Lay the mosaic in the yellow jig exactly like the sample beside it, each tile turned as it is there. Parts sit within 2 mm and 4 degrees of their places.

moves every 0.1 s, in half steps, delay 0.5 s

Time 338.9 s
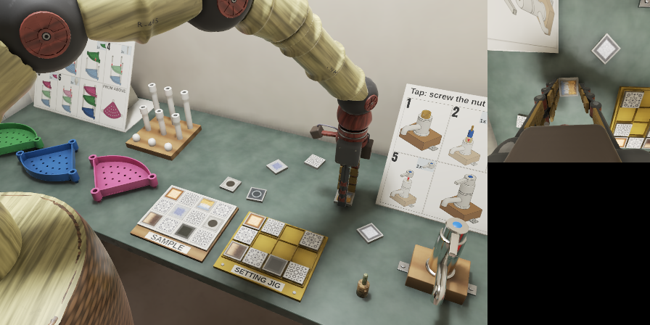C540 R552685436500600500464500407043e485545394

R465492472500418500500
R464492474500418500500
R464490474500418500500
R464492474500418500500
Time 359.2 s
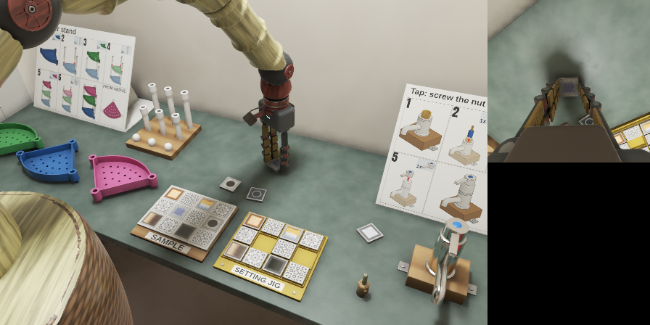C540 R513686471501600500556500417043e464540416

R481492402498478499500
R481496402500478500500
R482496400499478502500
R482498400497478501500
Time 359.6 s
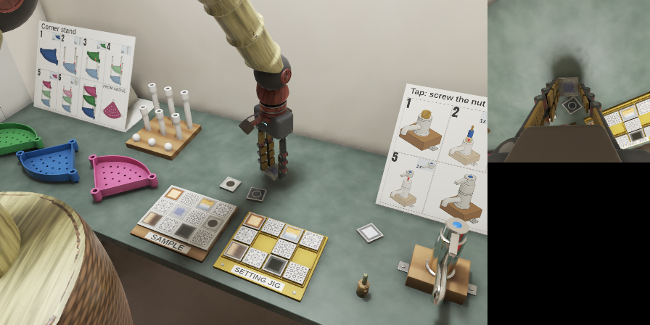C540 R510681455500600501563500423043e464528408

R482500403498478499500
R482504413498480499500
R484504423498482499500
R488506441498486499500
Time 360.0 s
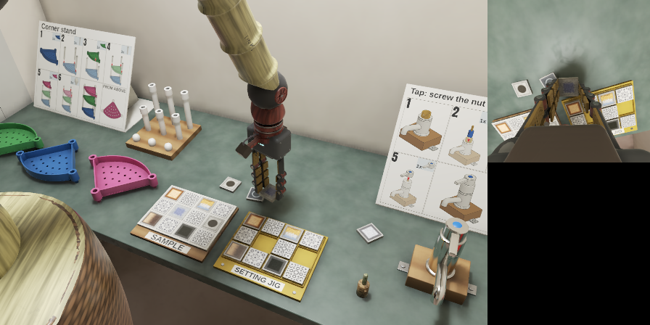C540 R506680434501600501575500434043e465519398

R491508458499490502500
R494506475499494502500
R496504489
R497502496
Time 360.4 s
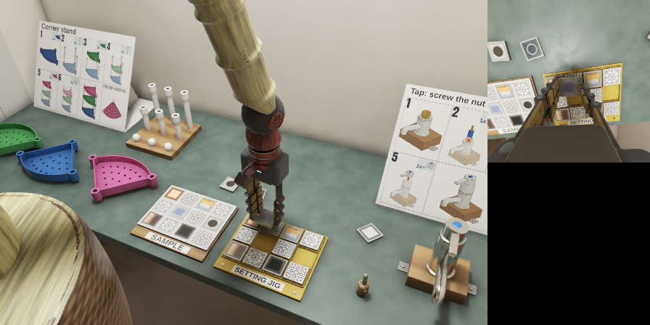C540 R503680414500600501585500447043e467515389

hold
R497496496
hold
hold
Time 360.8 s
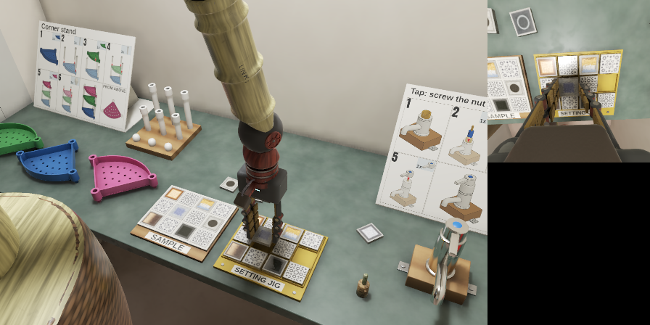C540 R501682404500600500589500454043e470515384

hold
hold
hold
hold
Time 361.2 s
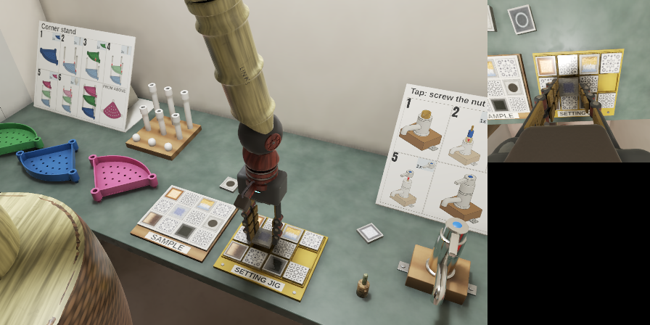C540 R501683404500600500589500455043e470515384

R498500499501500498500
R496504498
R496508498
R498508499
R498508499
R498504499501500498512
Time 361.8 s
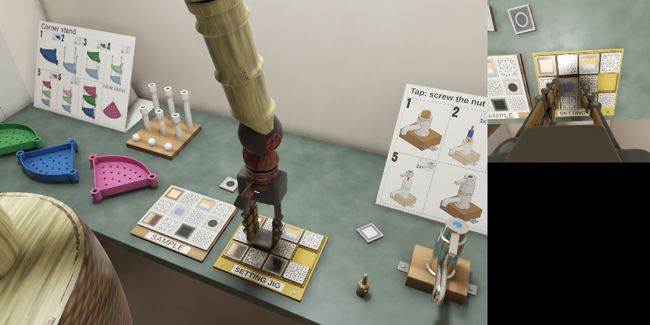C540 R501683404500600500589500455043e470515384

R498500499
Re513504506
hold
hold
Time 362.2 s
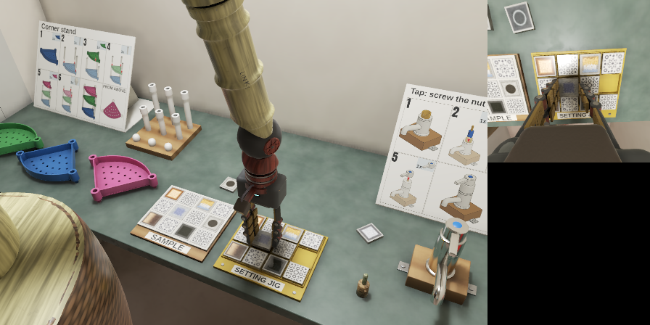C540 R501686404500600500589500455043e470517385

hold
R497498496500500500500
hold
hold
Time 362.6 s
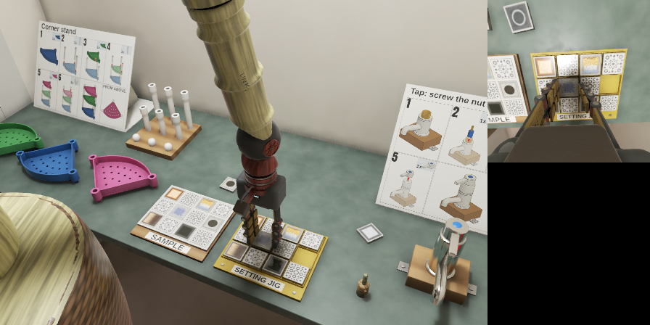C540 R501686404501600500589499455044e471518385

hold
R498486499
R496474503499500502500
R490464522
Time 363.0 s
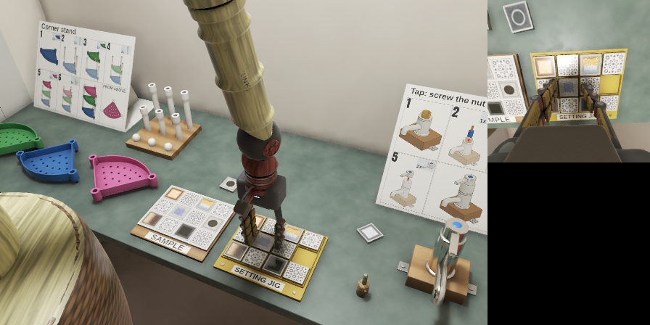C540 R501686404501600500589499455055e471518385

R482462542
R470470568500502500500
R464482585500504500500
R460490596500504500500
R459492603502504501500
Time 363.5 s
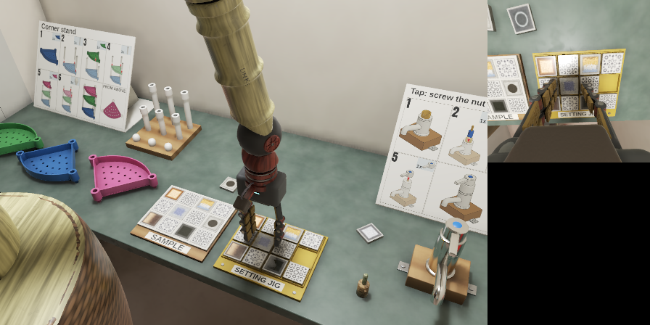C540 R500683405500600500589500454055e470516385

R456496601502504501500
R459500600502504501500
R460502592502504501500
R466502579502504501500
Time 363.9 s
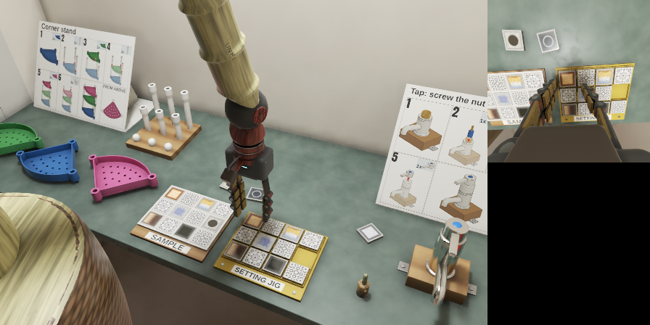C540 R494678420500600499588499453055e463512392

R473504560502504501500
R481502544
R488502525503502499500
R493500510
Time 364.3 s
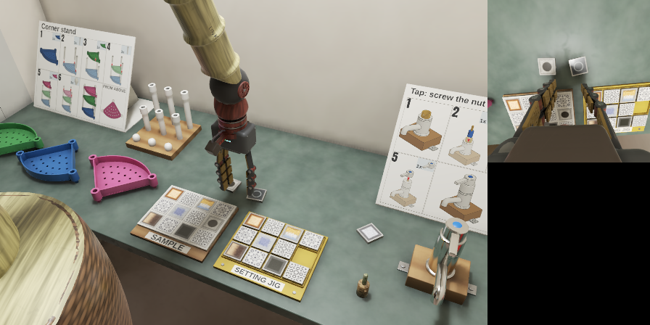C540 R486679443500600499587500450055e455515405

R495500502
hold
hold
hold
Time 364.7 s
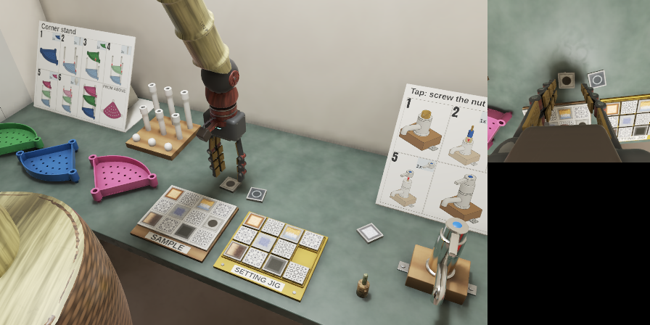C540 R481680456500600499586500448055e450519412

hold
hold
hold
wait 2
R499506497
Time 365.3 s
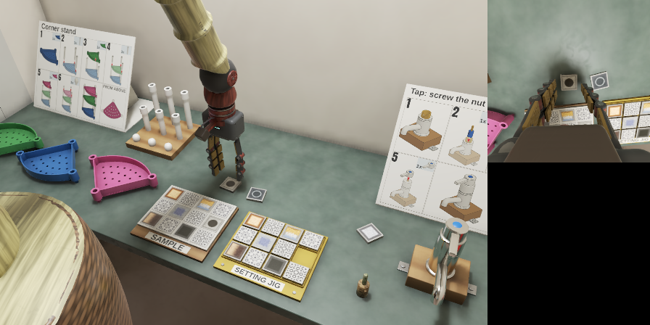C540 R480681456500600500585500448055e449520413

R499516497
R499524497
R499526497
R497526496500502500500
R497520496500502500483
R498508499
R498500499
hold
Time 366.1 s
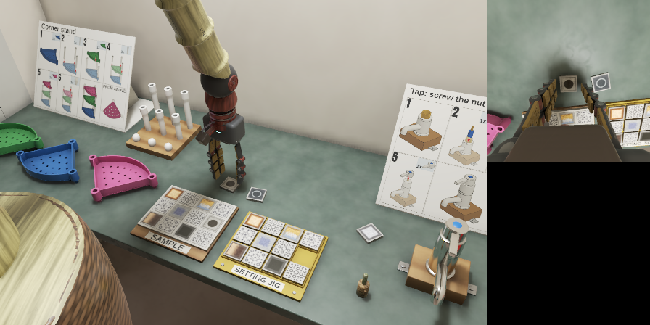C540 R480684456500600500585500448055e450523414

hold
R499498497
hold
hold
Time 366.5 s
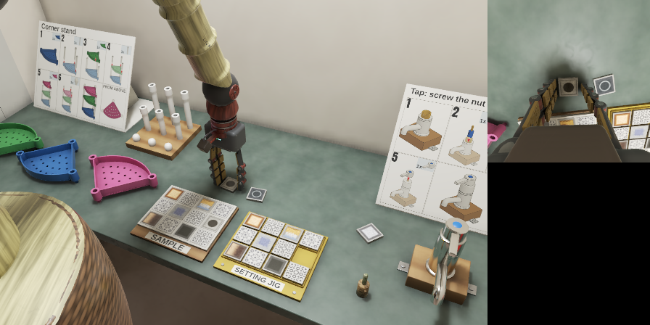C540 R480689456500600500585500447055e451527416

hold
R499486497
R500474496
R510466480
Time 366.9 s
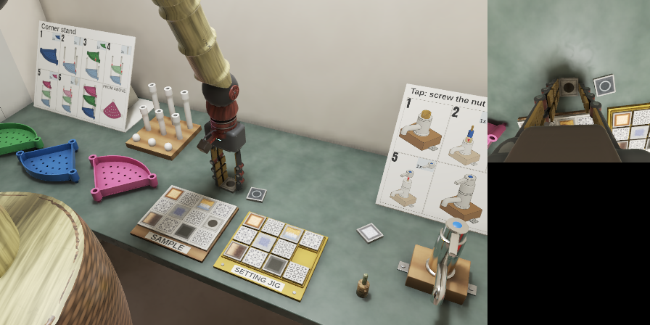C540 R480689456500600500585500447043e451527416

R524464460500498500500
R538468439
R549476426500498500500
R552484414500498500500
R555488413500496500500
R556490412498496499500
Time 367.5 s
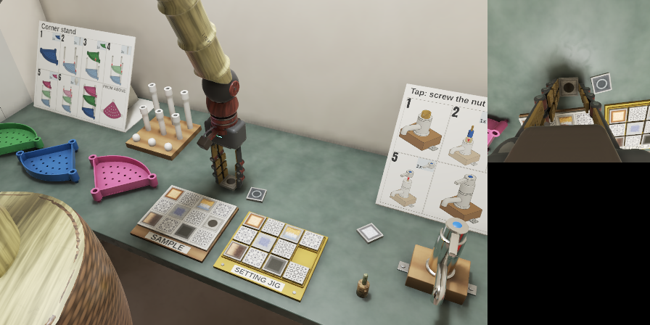C540 R481686455500600500585500447043e451523414

R557492410498496499500
R557494410498496499500
R557496410
R559498411498496499500
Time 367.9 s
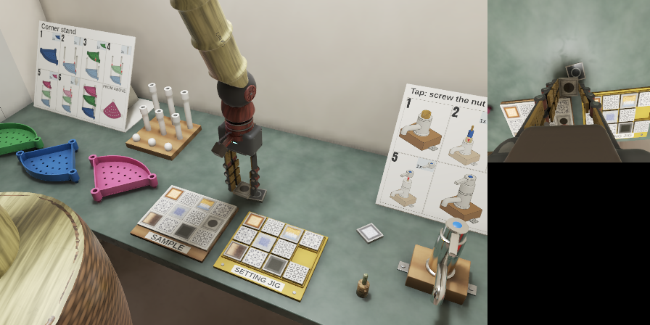C540 R492681440500600501586501448043e458518404

R556500412
R552502421499496497500
R543504430
R532508447498498499500
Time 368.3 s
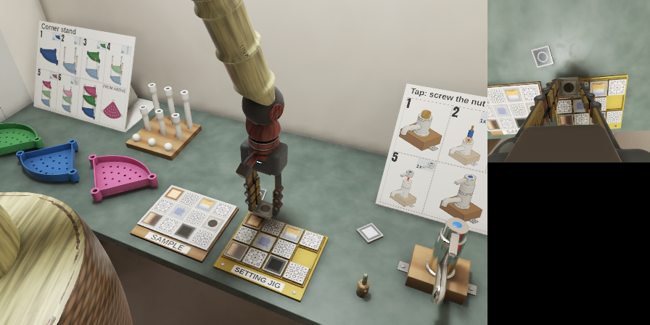C540 R504680421499600501587501451043e467516392

R523508462
R513506477
R505504489
hold
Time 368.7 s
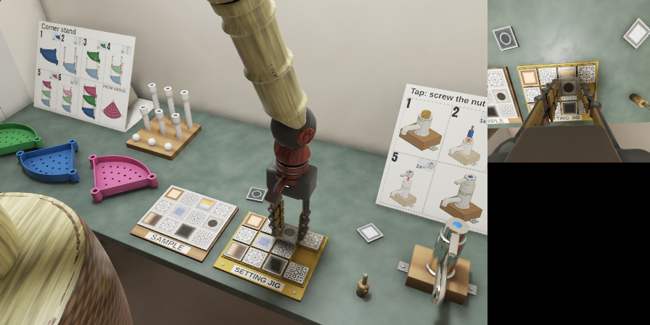C540 R517680402499600501589501454043e475517380

hold
hold
hold
hold
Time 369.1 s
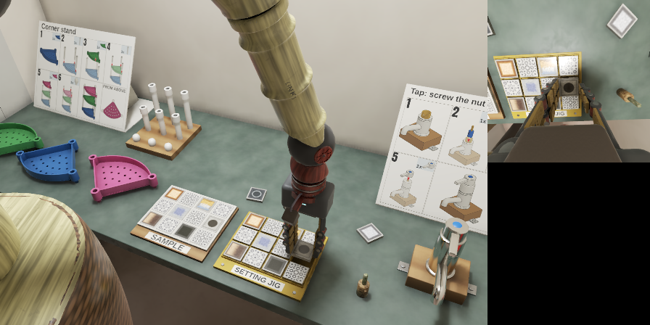C540 R522683393499600500589501454043e480519374

hold
hold
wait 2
R497500496501498498500
R497504496
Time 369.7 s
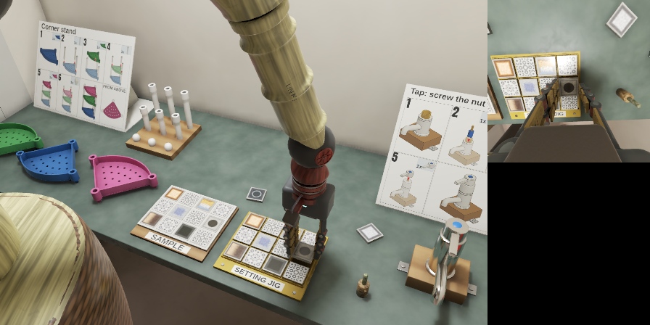C540 R523683393500600500589500454043e480520374

R497506496
R496508498
R496508498
R496504498500500500512
R499500497
hold
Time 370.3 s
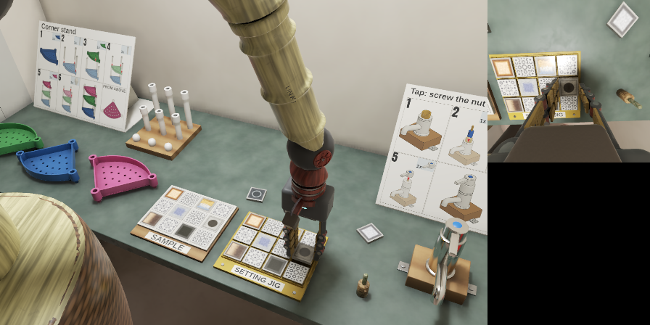C540 R523684393500600500589500455043e480520374

hold
hold
hold
hold
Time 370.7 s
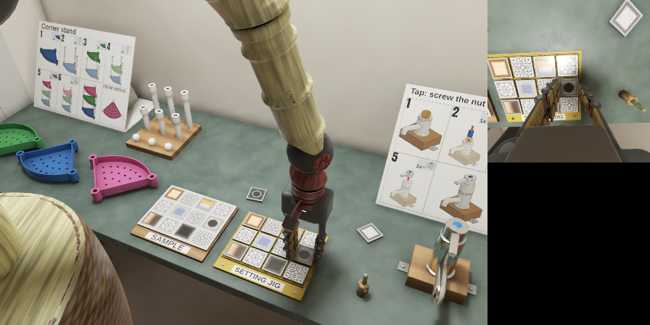C540 R522686393500600500589500455043e481522375

hold
R496482498
R496466500
R493442501
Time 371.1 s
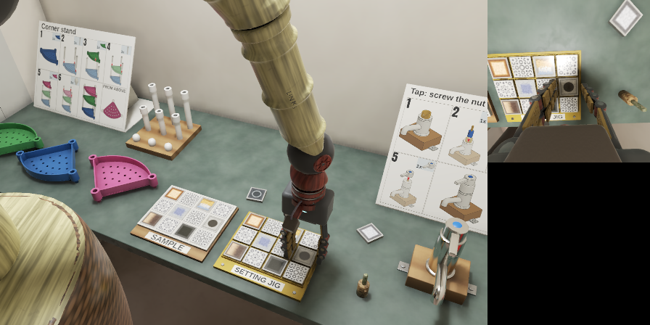C540 R522686393500600500589500455055e481522375

R486426502
R479410507
R470406512
R469416514
R474436512
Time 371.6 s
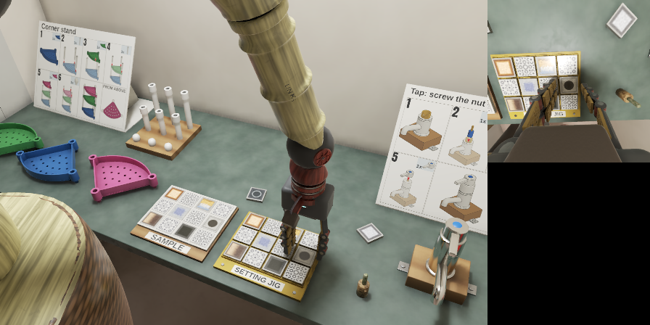C540 R522682393500600500589500455055e480519374

R483462507
R489480504
R494490499
hold
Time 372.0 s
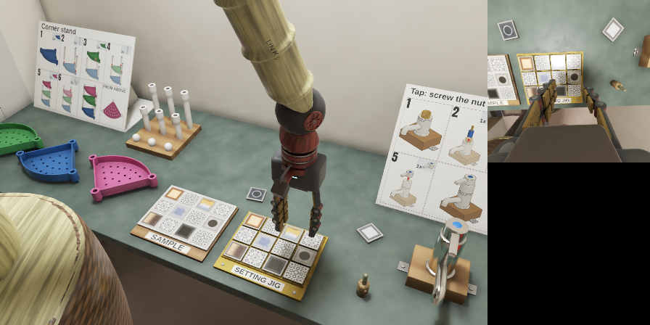C540 R517664395501600500589499455055e471505372

hold
hold
hold
hold
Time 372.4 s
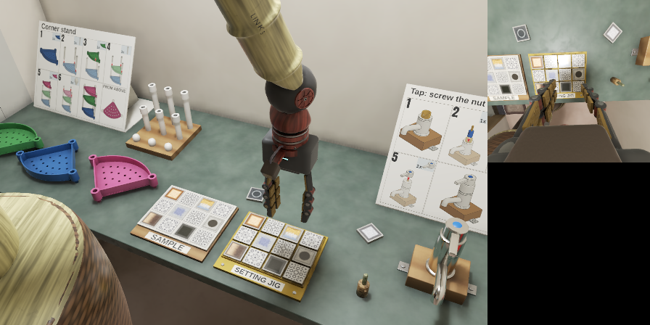C540 R514657397500600500589500455055e465498372

hold
hold
hold
hold
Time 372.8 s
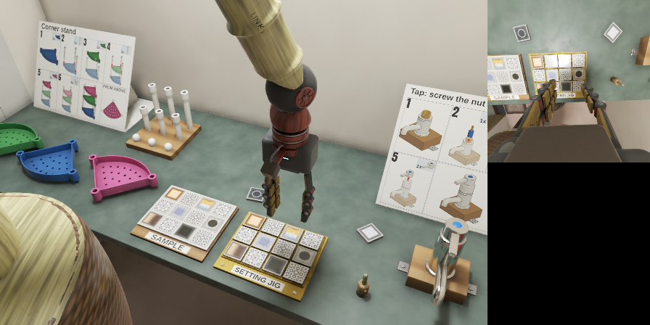C540 R514656397500600500589500455055e465497372

R498496499
hold
hold
hold
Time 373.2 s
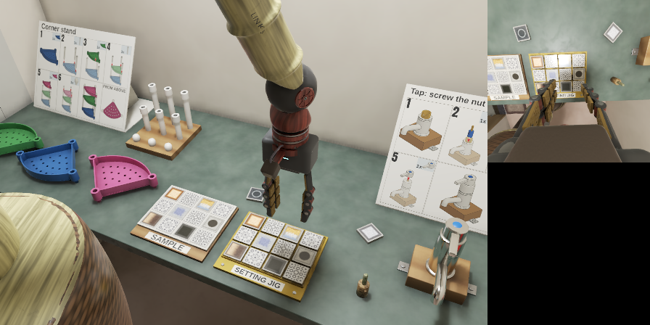C540 R514657397500600500589500455055e465497372

done
